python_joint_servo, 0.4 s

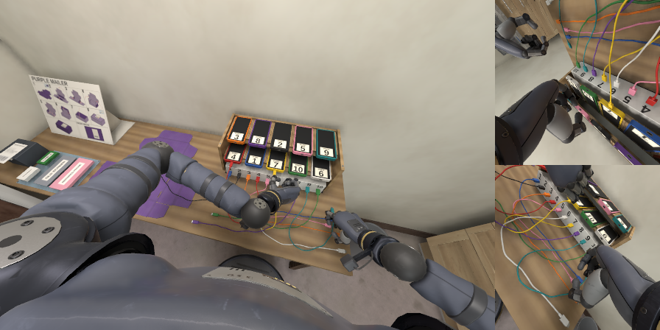R joints -16 71 -30 137 14 -41 45, 330 -227 95, 5 5 -100, 89 44 7, 10, tips 18 30 106, 18 65 107, 6 44 74, -10 40 66, -21 39 60. L joints 58 22 -105 124 -12 -77 -14, 440 -33 179, 96 13 -26, -1 91 42, 6, tips 18 -32 106, 18 -62 108, 6 -44 74, -10 -40 66, -21 -39 60. Torso joints 790. Base. Head 14 55. Camera 120 17 690, 56 14 -82, 24 -97 0
right.servo_j([-0.281, 1.240, -0.522, 2.388, 0.251, -0.724, 0.787])
right.gripper.move(0.010)
right.move_thumb(0.018, 0.030, 0.106)
right.move_index(0.018, 0.065, 0.107)
right.move_middle(0.006, 0.044, 0.074)
right.move_ring(-0.010, 0.040, 0.066)
right.move_little(-0.021, 0.039, 0.060)
left.servo_j([1.017, 0.381, -1.826, 2.161, -0.202, -1.344, -0.248])
left.gripper.move(0.006)
left.move_thumb(0.018, -0.032, 0.106)
left.move_index(0.018, -0.062, 0.108)
left.move_middle(0.006, -0.044, 0.074)
left.move_ring(-0.010, -0.040, 0.066)
left.move_little(-0.021, -0.039, 0.060)
torso.move(0.790)
base.move(0.000, 0.000, 0.000)
head.move(0.241, 0.960)

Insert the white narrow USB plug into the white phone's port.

right.servo_j([-0.678, 1.224, -0.329, 2.359, -0.156, -0.719, 1.183])
right.move_thumb(0.018, 0.029, 0.106)
right.move_index(0.017, 0.065, 0.107)
right.move_ring(-0.010, 0.041, 0.066)
left.servo_j([1.018, 0.381, -1.825, 2.162, -0.199, -1.346, -0.249])
left.move_thumb(0.017, -0.032, 0.106)
head.move(0.243, 0.959)
